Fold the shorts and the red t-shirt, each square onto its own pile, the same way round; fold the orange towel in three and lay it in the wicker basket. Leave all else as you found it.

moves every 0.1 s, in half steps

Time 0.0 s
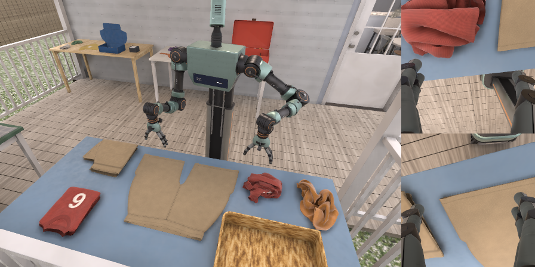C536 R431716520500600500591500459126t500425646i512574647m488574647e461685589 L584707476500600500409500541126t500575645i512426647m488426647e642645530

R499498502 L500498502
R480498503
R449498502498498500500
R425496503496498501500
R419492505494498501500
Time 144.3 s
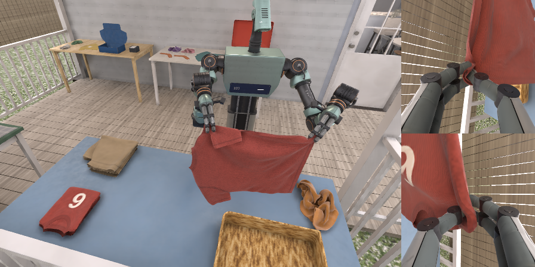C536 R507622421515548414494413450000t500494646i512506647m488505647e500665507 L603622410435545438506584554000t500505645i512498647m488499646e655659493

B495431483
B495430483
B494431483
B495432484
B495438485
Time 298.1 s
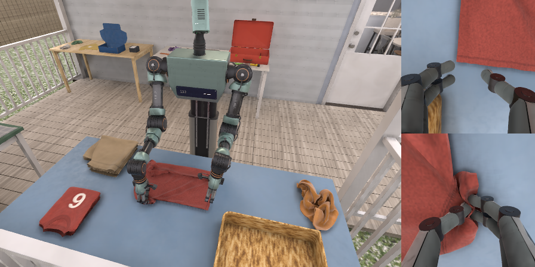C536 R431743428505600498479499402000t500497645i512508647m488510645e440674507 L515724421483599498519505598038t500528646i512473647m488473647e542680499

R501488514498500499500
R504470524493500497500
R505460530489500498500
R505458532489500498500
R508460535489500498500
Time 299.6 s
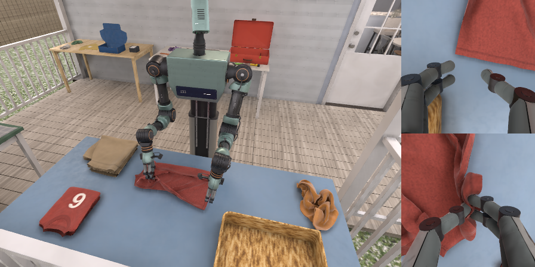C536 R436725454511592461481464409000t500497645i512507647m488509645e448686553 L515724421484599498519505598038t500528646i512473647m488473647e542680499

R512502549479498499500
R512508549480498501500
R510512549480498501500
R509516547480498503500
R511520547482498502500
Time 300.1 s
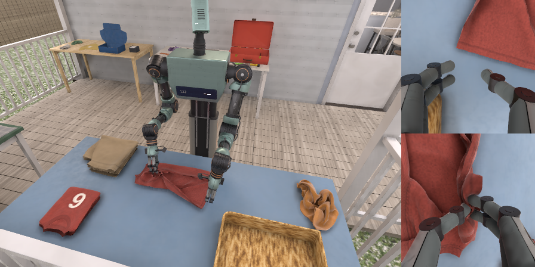C536 R439727466511583445483448417000t500497645i512507647m488509645e451681576 L515724421484599498519505598038t500528646i512473647m488473647e542680499

R510522543482498502500
R509524539482500500500
R504516526488500501500
hold
R500500502
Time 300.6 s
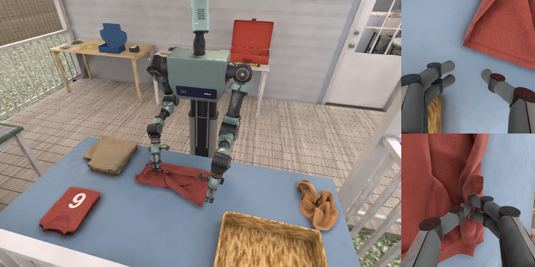C536 R441732474511576436484438423000t500497645i512507647m488509645e451676588 L515724421484599498519505598038t500528646i512473647m488473647e542680499

hold
hold
hold
hold
L488502503502510501500
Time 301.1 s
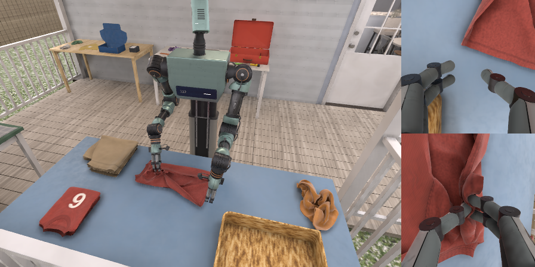C536 R441732473511576436484438423000t500497645i512507647m488509645e452676587 L515724421484599498519505598038t500528646i512473647m488473647e542680499

L476504502505522503500
L471506501505526503500
L474508502505526503500
L476508504505526503500
L478508503505526503500
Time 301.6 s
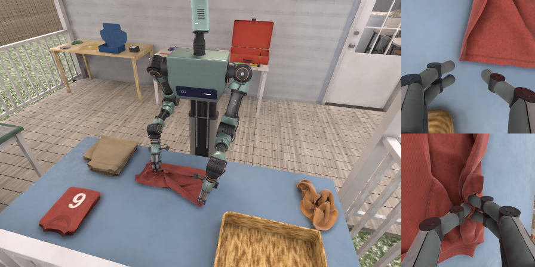C536 R441732473511576436484438423000t500497645i512507647m488509645e452676587 L508726422481598507542501591038t500528646i512473647m488473647e538678495

L480510503505524503500
L480514503505522503500
L478522503503514503500
R500498502 L476528504
L480534503
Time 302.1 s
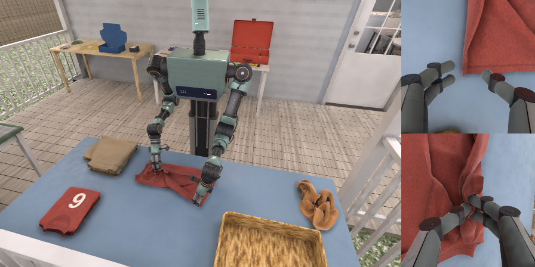C536 R441732473511576436484438423000t500497645i512507647m488509645e452676587 L502732422481597512553500585038t500528646i512473647m488473647e535675492

L484538502
L490540502
L495538503
L499524502
hold
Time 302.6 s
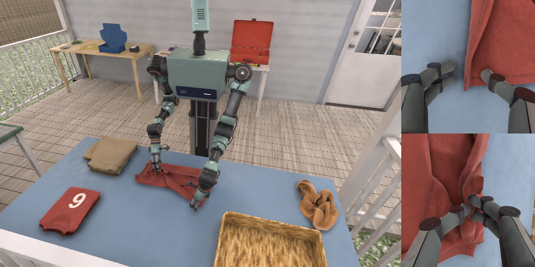C536 R441732473511576436484438423000t500497645i512507647m488509645e452676588 L500741422481597512553500585038t500528646i512473647m488473647e535675491

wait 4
L502498500
hold
hold
hold
Lt500495500i500505500m500505500
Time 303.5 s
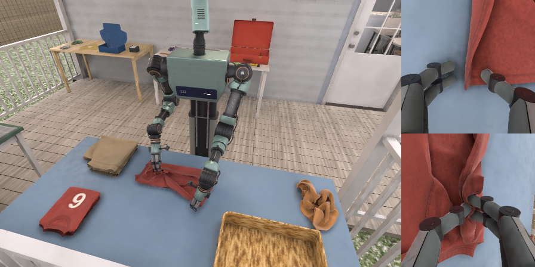C536 R441732473511576436484438423000t500497645i512507647m488509645e452676587 L500741422481597512553500585038t500528646i512473647m488473647e535675491

hold
Lt500495500i500505500m500505500
Lt500495500i500505500m500505500
Lt500495500i500505500m500505500
Lt500495500i500505500m500505500
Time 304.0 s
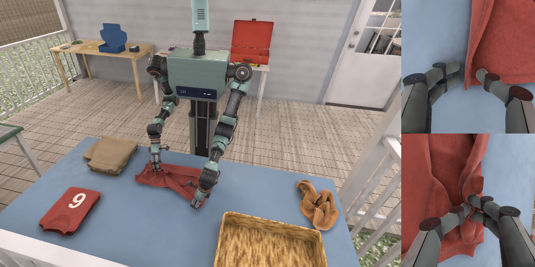C536 R441732473511576436484438423000t500497645i512507647m488509645e452676587 L500741422481597512553500585022t500520646i512481647m488481647e535675491

Lt500495500i500505500m500506500
Lt500495500i500505500m500505500
Lt500495500i500505500m500506500
Lt500495500i500505500m500506500
Lt500495500i500505500m500506500
